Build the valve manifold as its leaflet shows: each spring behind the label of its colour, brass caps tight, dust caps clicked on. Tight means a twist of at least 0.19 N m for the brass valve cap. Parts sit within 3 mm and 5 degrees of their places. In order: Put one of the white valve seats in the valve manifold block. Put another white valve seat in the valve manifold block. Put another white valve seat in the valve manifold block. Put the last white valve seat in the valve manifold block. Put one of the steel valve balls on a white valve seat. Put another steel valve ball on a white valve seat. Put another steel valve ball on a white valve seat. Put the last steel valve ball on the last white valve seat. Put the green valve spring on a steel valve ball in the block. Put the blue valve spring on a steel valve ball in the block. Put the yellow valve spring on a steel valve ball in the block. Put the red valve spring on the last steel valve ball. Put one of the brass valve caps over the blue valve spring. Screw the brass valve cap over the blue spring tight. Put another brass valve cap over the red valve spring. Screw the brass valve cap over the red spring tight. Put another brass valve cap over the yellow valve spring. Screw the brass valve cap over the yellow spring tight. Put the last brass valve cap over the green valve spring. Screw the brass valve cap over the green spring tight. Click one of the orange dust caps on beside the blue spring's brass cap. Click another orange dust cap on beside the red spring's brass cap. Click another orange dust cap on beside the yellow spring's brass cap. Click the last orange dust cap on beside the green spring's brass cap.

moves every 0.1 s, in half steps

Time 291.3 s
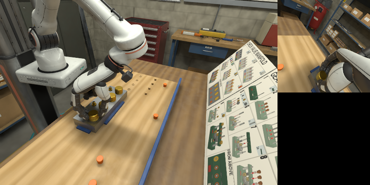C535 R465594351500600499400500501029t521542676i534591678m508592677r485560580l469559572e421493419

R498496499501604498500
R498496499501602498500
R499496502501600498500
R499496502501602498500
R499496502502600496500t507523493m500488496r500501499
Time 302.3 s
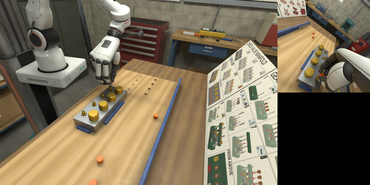C535 R472587400500600500454500411009t522553676i534583678m508583677r486560580l469559572e395472452

R499500502
hold
hold
hold
R497508501
R499518502
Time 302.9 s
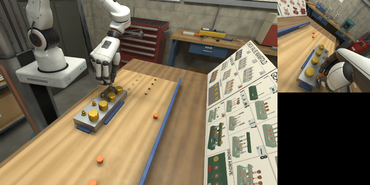C535 R472588400500600500454500411009t522553676i534583678m508583677r486560580l469559572e395472452

R499522502
R500518500
R498516499
R498516499
R498516499
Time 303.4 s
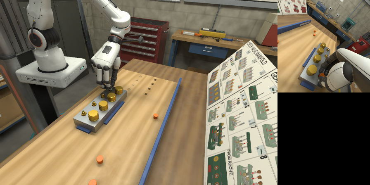C535 R472594400500600500454500411009t522553676i534583677m508583677r486560580l469559572e398473451

R497514501
R497512501
hold
R498502499
R497494501
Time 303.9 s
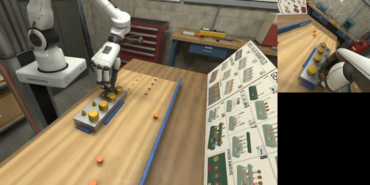C535 R472594400500600500454500411009t522552676i533583677m508583677r486560580l469559572e398473451

R498494499
R498494499
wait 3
R498492499
hold
hold
R497496501498496499500t501518494i498490497m500491496
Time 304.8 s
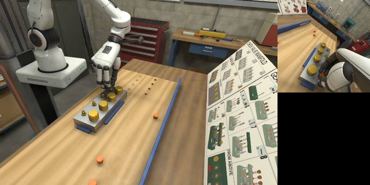C535 R472594400500600500455500411010t522552676i533583677m508583677r486560580l469559572e398473451

R497498501t500506498i499497499m500497499
R498498499500498500500t500499500i500501500m500501500
R498498499t500499500i500501500m500501500
Rt500499500i500502500m500502500
Rt500499500i500502500m500502500
Rt500494500i500506500m500505500r500499502l500499502
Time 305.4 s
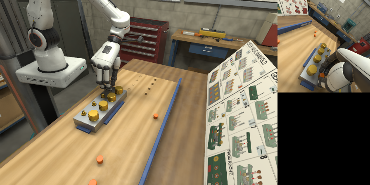C535 R472594400500600500456500410015t521549677i534586678m508586678r486560580l469559572e397473451

Rt500492500m500506500r500496504
Rt500494500i500503500m500503500r500498508l501497507
R498496499t500498500r500499506l501498505
R501476498r500500505l501497505
R508456492r500500503l501498504
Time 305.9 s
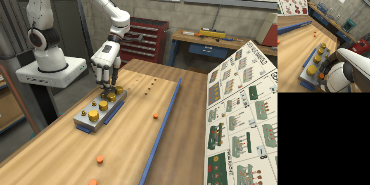C535 R472593400500600500456500410027t521542677i534590678m508591678r486557587l469556579e397473451

R541462472r500500503
R574484449500502500500r500500503l501500503
R591500437r500500503
R591500435500502500500r500500503l500501502
R591498437498502499500
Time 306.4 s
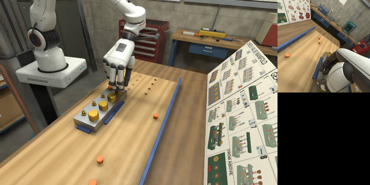C535 R488587389499600500455500411027t521543677i534590678m508590678r486557592l470555583e412479445

R591500437499502497500
R591500437499502497500
R591500435499502497500
R588500438497502497500
R582500442497502497500
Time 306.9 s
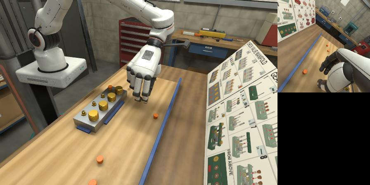C535 R516587371499600501452500412027t521543677i534590678m508590678r486557594l470555584e433496435

R563510455
R541520472
R519516486
hold
R500496500499500497500
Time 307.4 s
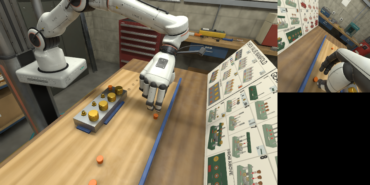C535 R526590364499600500452500412027t521543677i534590678m508590678r486557594l470555584e442508431

hold
hold
R497500501
R497502501
R497520501
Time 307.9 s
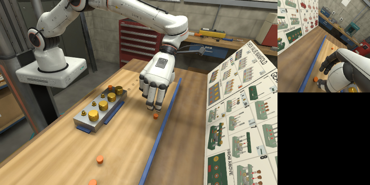C535 R526590364500600500452500412027t521543677i534590678m508590678r486557594l470555584e442508431

R499540502
R499554502
R497552501
R497538501
R498522499t500502500i500499500m501498500
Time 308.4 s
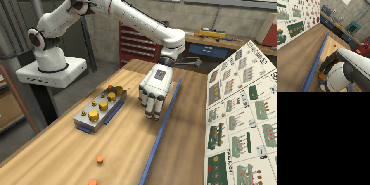C535 R526602364500600500452500412027t521543677i534590678m508590678r486557594l470555584e444511430

R498512499t500505500i500496500m501495500
R497504501
Rt500505500i500496500m500495500
Rt500504500i500496500m500495500
Rt500504500i500496500m500495500
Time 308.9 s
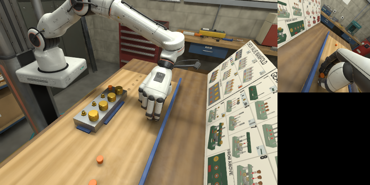C535 R526604364500600500452500412015t522548677i534585678m509584678r486557594l470555584e444512430

Rt500499500i500496500m499500500
Rt500504499i500499500m499497499
Rt501515495i499495498m499493496r500500497l500501498
Rt502522493i498493497m500490496r500500496l501501496
Ri498492497r500500496
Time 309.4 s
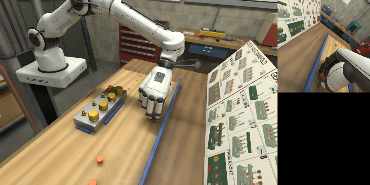C535 R526604364500600500452500412011t522551676i534583678m509582678r486557591l470556582e444512430

R497496501t501518494i498491497r500500496l501501496
R497480501m499490496r500500496l501501497
R496456500r500500496l500501497
R480434507r500501496l500501497
R459424515
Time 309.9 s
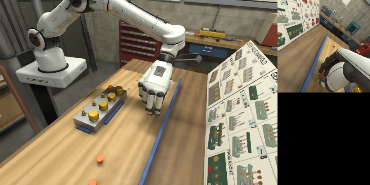C535 R524596364500600500452500412010t522551676i534583678m508582678r486557585l470558577e441507431

R435434524500498500500t501518494r499501496l500501497
R417454530t501521493i498489496m500489495r499501496l500501497
R407472534t501524491i498488495m500488494l500501497
R402482536t501525491i498487495m500487494r500502498l500501498
R402490536501498503500
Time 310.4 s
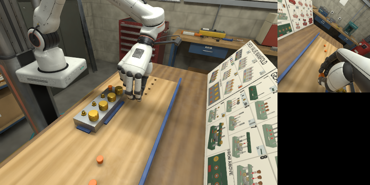C535 R505585371501600500453500412009t522552676i534583677m508582678r486559581l469559573e422486438

R402496536i497488496r500502499
R400498535
R400500535501500503500
R404502535
R407506534501500503500
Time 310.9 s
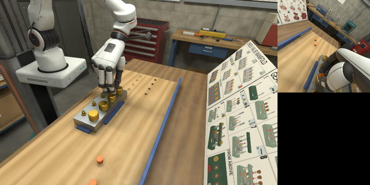C535 R476585381501600500454500411009t522552676i534583678m509582678r486560580l469560572e400474446

R428510526
R452514516501500503500
R477512508
hold
Rt500523492i498489496m499489495r499501499
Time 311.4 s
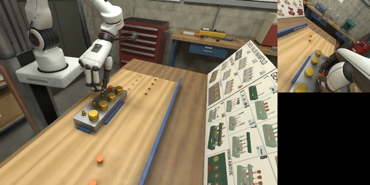C535 R465587385500600500455500411009t522552676i534583678m509582678r486560580l469560572e392472449

Rt500517494i498492497m500491496
hold
R497506501m500491496
R499516502
R500520500
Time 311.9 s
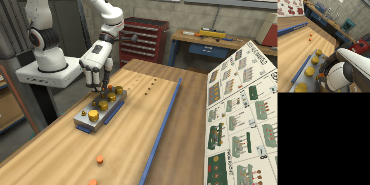C535 R465589385500600500455500411010t522551676i533583677m509582678r485561579l469560572e393472449

R500520500
R498518499
R497518501
R498516499
R500512500
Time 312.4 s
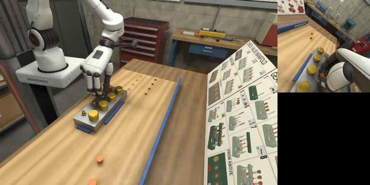C535 R465594385500600500455500411010t522551676i533583677m509582678r485561579l469560572e396473448

R498512499t500520493i499490497m500490496
R497508501t500523492m499489495
R497500501t501526491i498489496m499488495
R498490499
R498490499
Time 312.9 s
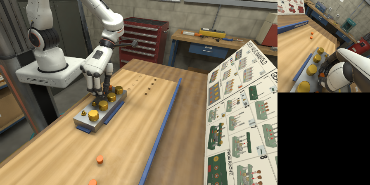C535 R465594385500600500455500411009t522551676i534583677m508581678r485561579l469560572e396473448

hold
hold
R498494499500498500500t500514495i499493498m500493497
R498498499500496500500t500501500i500499500m500499500
Rt500499500i500501500m500501500
Rt500499500i500502500m500502500
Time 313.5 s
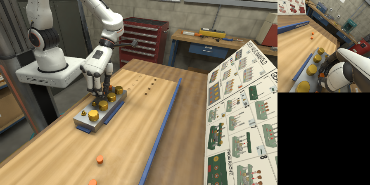C535 R465594385499600500456500410012t522549677i534583678m508582678r485561579l469560572e395473448

Rt500499500i500502500m500502500
Rt500498500i500503500m500503500
Rt500494500i500506500m500507500r500499502l500499502
Rt499494500r500497509l501497507
Rt499496500i500502500m501504500r500499507l501498505
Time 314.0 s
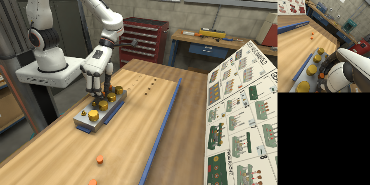C535 R465594385499600500456500410026t522543677i534590678m508590678r486559585l469557577e395473448

R500496500r500499504l501498508
R501480494r501497505l501499506
R502462481r500498507
R507458449
R512468418500502500500i500501501l500499501
